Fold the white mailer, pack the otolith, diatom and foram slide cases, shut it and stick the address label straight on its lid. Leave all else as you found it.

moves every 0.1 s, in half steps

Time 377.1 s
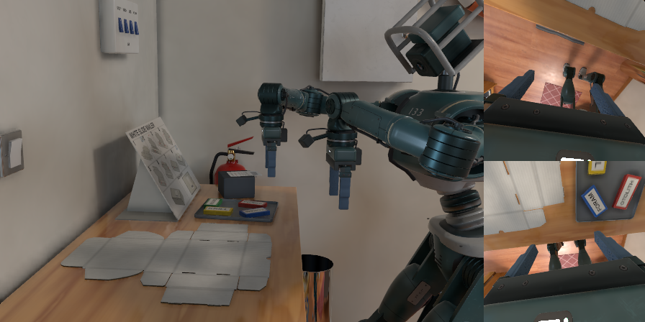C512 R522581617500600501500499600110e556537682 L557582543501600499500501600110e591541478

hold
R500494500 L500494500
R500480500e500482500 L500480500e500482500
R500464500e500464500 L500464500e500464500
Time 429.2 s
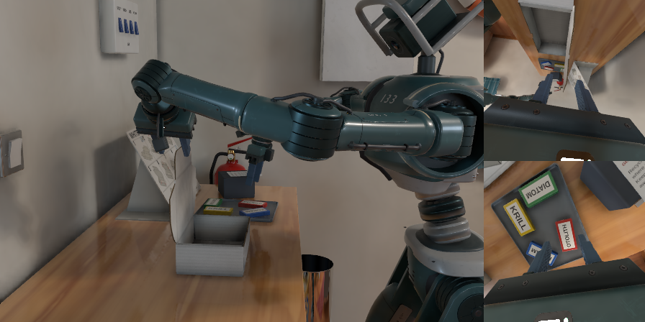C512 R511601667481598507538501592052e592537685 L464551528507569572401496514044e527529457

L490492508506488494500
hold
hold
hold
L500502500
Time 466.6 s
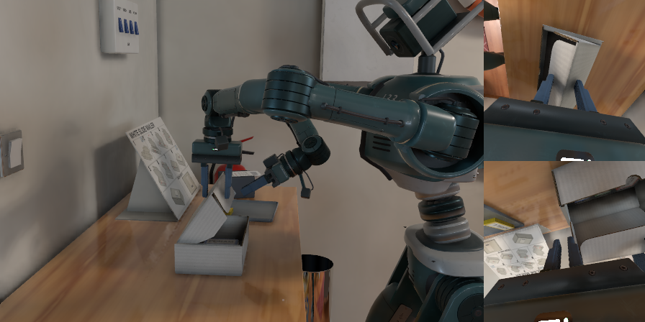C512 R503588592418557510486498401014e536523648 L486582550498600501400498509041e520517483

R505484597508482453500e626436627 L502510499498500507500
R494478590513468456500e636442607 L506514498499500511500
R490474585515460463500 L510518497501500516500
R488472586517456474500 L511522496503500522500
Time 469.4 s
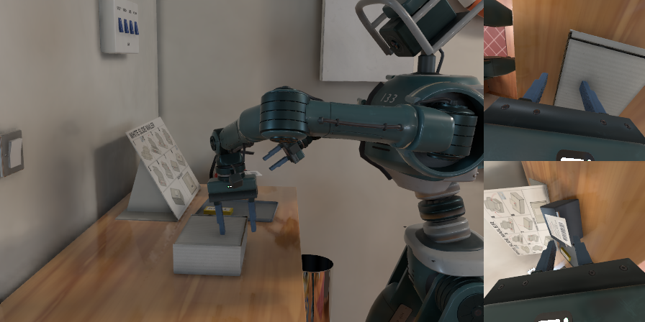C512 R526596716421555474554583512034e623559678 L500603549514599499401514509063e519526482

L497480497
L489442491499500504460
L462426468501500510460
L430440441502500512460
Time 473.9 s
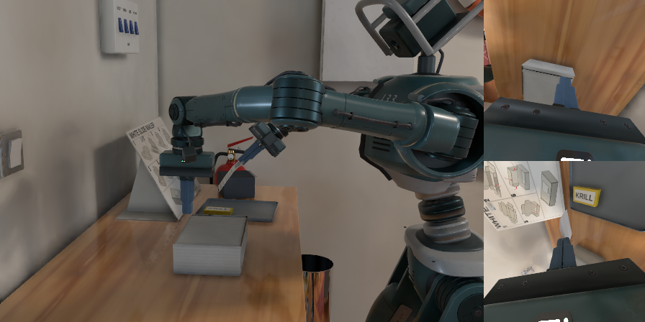C512 R501578634428568486568573503000e601534686 L472585525500600500400500509000e523519471

R485498372499510485500e347426477
R483502373499508492500e347430456
R483504371500508500500e346444435
R483506371502508506500e348464415
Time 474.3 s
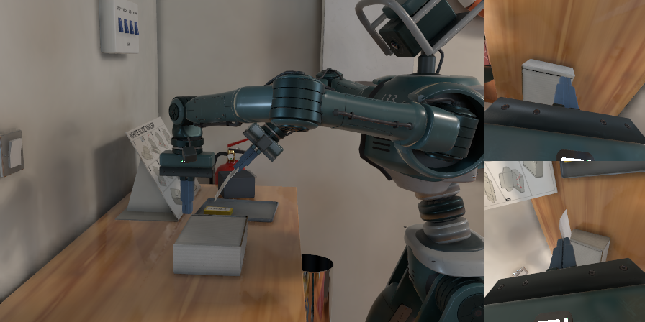C512 R498578610432572490573569499000e568520676 L472585525500600500400500509000e523519471

R481506372501508515500e356482396
R481510372501508521500
R482512375501508521500e382506366
R483514385502506518500e406508367
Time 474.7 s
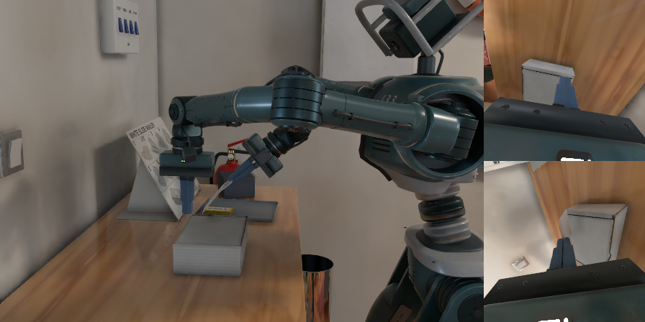C512 R493580579422563497563578496000e539519651 L472584525500600500400500509000e523519471

R486516408501502516500e436516388
R490516432500500513500
R496510463
hold
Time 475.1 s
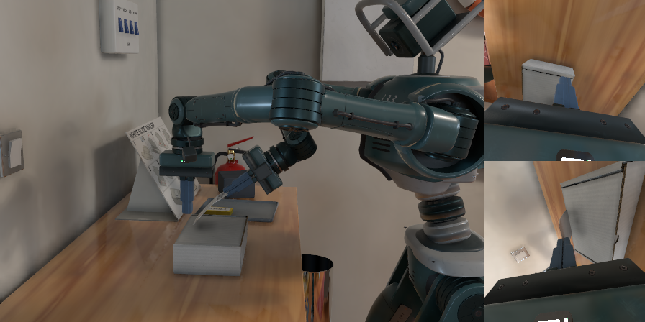C512 R491583564417556498556583495000e529522633 L472585525500600500400500509000e523520471

hold
hold
R492516501 L502508533
R487532500 L507518565
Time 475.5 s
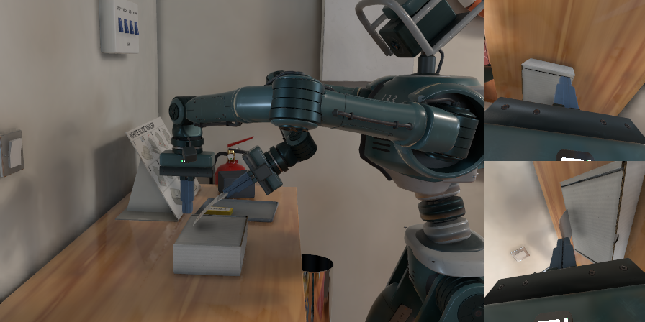C512 R490584564417556498556583495000e529523633 L472585528500600500400500509000e522520472

R498540501 L509526592e483508571
R516538499 L508526601e485510583
R524538496 L510526606e488520590
R520540498 L508528602e494522590
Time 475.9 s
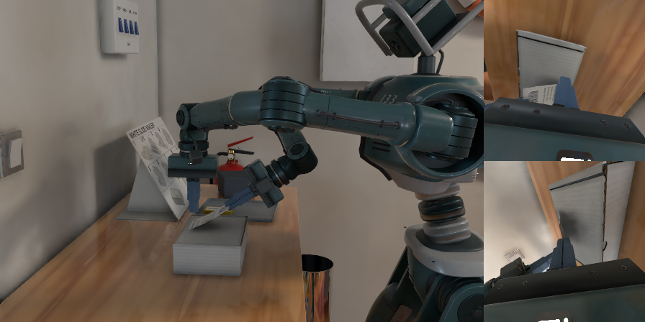C512 R492591564417556498556583495000e528529631 L474590546500600499400500509000e519523489

R516532499 L508536590
R513524500 L506542570
R508516499 L504544539
R504514499 L502544512
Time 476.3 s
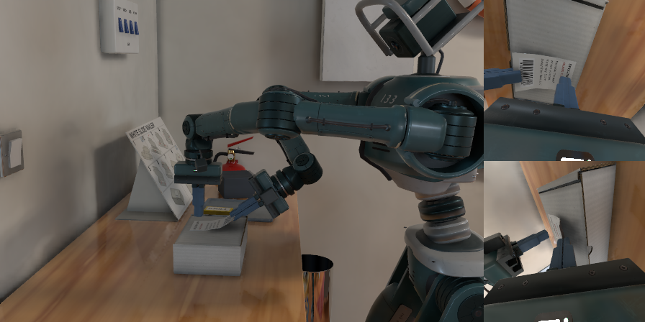C512 R495598564417556498556583495000e527533630 L475599564500600499400500509000e519529504

R502508499 L500540500
L500530500
L500516500
hold
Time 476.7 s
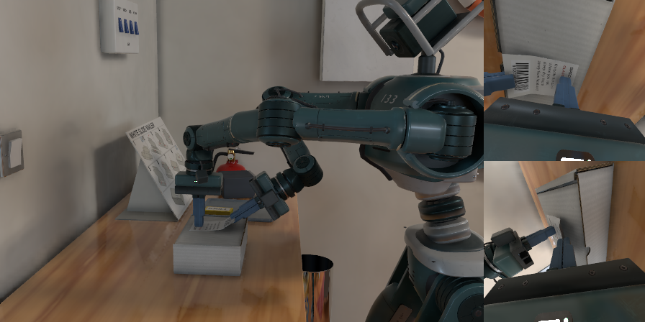C512 R495599564417555498555583496000e527533630 L476604564500600500400500509000e519532505

hold
R502502499500500500514
hold
hold
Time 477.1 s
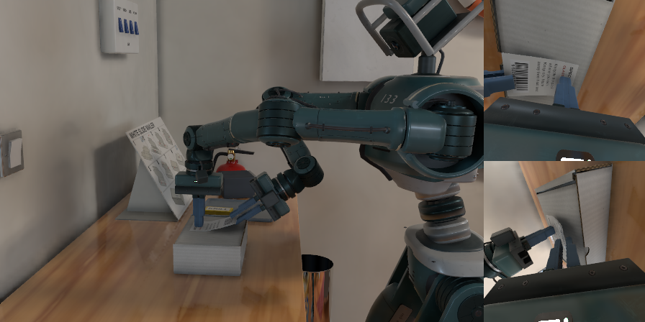C512 R496599564417555498555583496013e527534629 L476604564500600500400500509000e519532505

R498500501
R506496500499500498508
R521492499
R535488497500500500508
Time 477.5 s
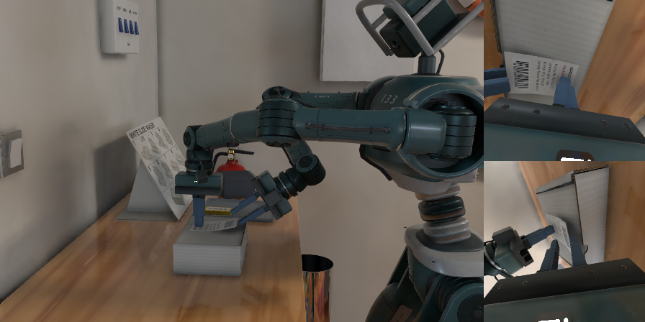C512 R498598564417556498556583495022e527533629 L476604564500600500400500509000e519532505

R545486496
R542484499
R532482502
R521480525500500487530 L500500500
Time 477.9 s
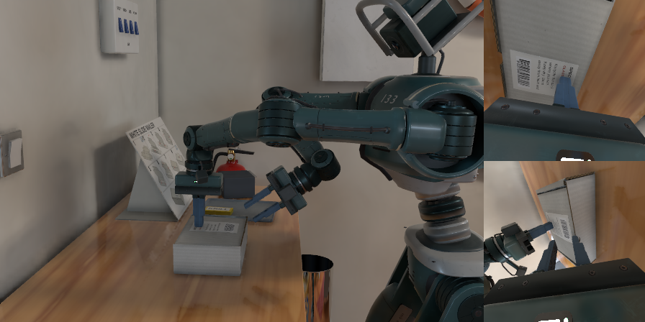C512 R507595563417556498556583495030e526533628 L476604564500600500400500509000e518532505

R510476564502500468500e535446587 L502486499
R508472596503502451500e564426631 L523478499
R513468609502500441500 L558484496
R513466611500500437500 L561506493
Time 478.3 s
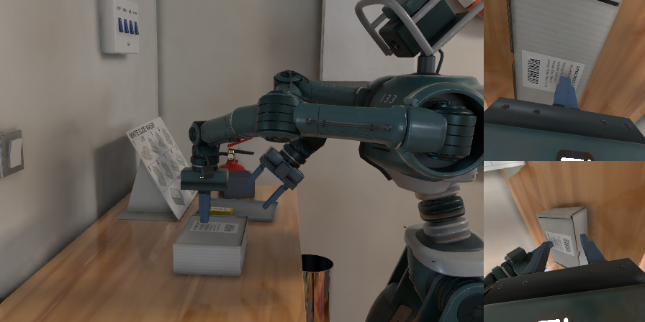C512 R509589581439579499579561497060e539521652 L481602563500600500400500509000e518528500

R513464609501500439500 L530522496
R512466595500500454500 L504526499
R508472575500500475500 L497516499
R504482549 L499498498
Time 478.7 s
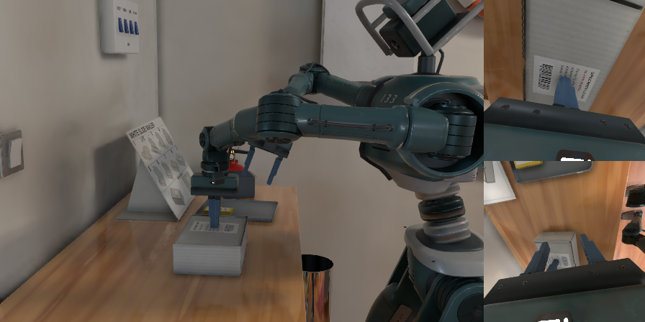C512 R512582601468595499595532496060e558517670 L485605563499600500400499509000e518529498

R499494523 L502484499
L520476498
L557486494
R500500500 L561506495
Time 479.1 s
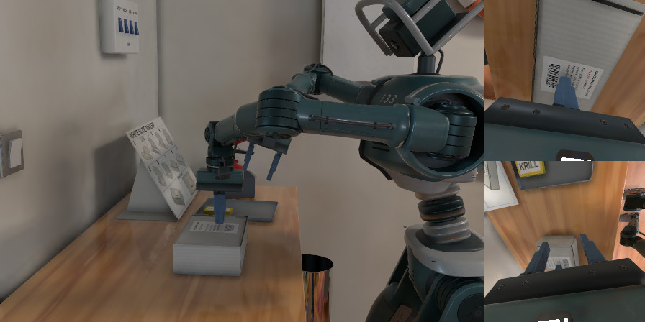C512 R511581604469595499595531496060e560517671 L488602563500600500400500509000e518526495

L530524496
L504528501
L498518501
L500484500500500500540
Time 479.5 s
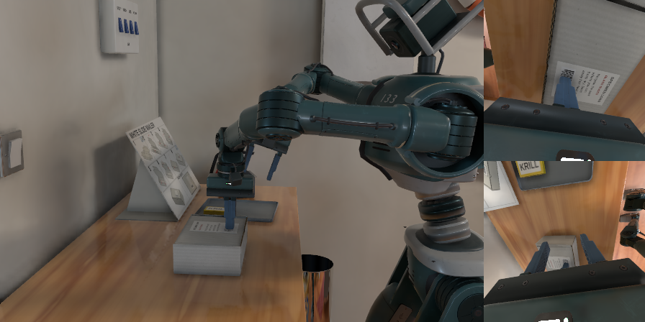C512 R512581604469595500595531496060e560517671 L495605562499600500400499509000e518527494

L499440496499500498540
L498408473502500499540
L501410432502500499540
L500428399500500500540e521452403
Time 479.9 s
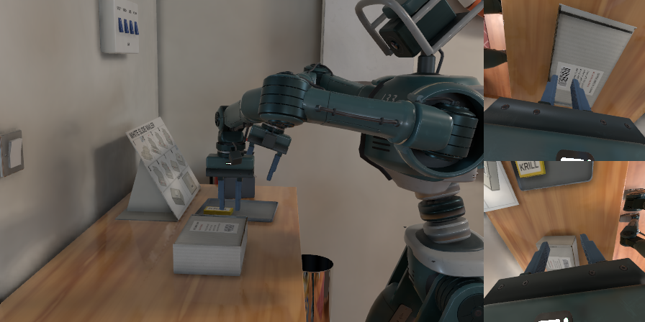C512 R512581604469595500595531496060e560517671 L494590555500600500400500509031e520519486

L499446382500500500539e530460393
L502460390
L502470409
L500480441
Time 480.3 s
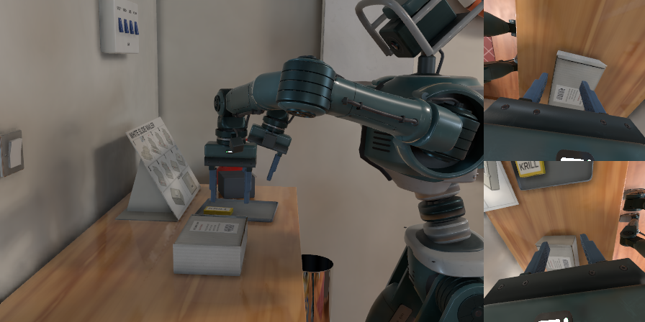C512 R512581604469595500595531496060e560517671 L495581535499600501400499509062e526513465

L499492473
hold
hold
hold
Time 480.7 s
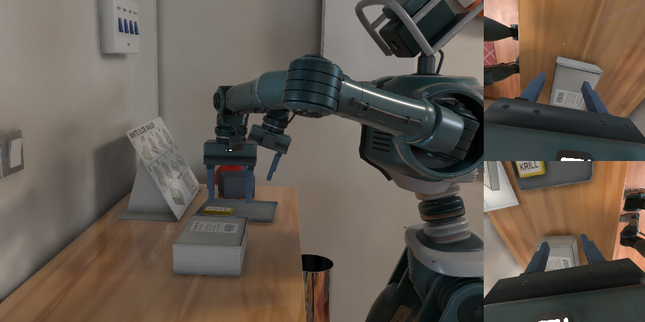C512 R511581604469595500595531496060e560517671 L495579529500600500400500509070e528512462

hold
hold
hold
hold
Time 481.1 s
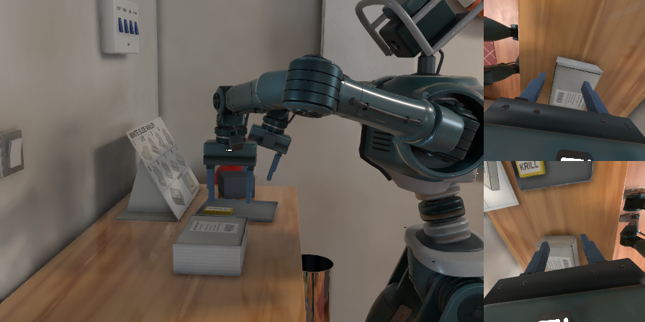C512 R511581604469595500595531496060e560517671 L495579529500600500400500509070e528512462

hold
hold
